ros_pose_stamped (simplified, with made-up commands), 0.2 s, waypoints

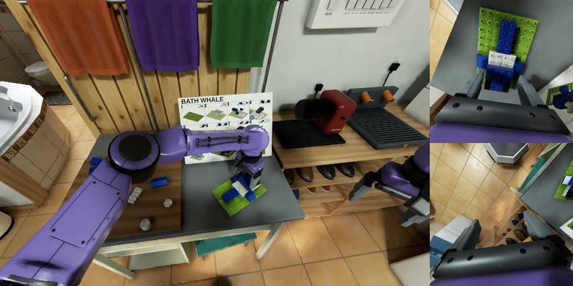R 350 -377 237, 0 0 -100, 50 86 0, 94. L 526 -86 73, 0 0 -100, 78 63 0, 72. Base. Camera 132 5 639, 71 5 -70, 7 -100 0
right_pose: {position: {x: 0.3503, y: -0.3768, z: 0.2367}, orientation: {x: -0.260, y: -0.966, z: 0.001, w: 0.001}}
right_gripper: {position: 0.0940}
left_pose: {position: {x: 0.5262, y: -0.0863, z: 0.0727}, orientation: {x: -0.433, y: -0.901, z: 0.001, w: 0.001}}
left_gripper: {position: 0.0724}
base: {forward: 0.0000, left: 0.0000, turn_left: 0.000}

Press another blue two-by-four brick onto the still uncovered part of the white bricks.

right_pose: {position: {x: 0.3504, y: -0.3761, z: 0.2371}, orientation: {x: -0.260, y: -0.966, z: 0.001, w: 0.001}}
left_pose: {position: {x: 0.5289, y: -0.0383, z: 0.0913}, orientation: {x: -0.449, y: -0.894, z: 0.001, w: 0.001}}
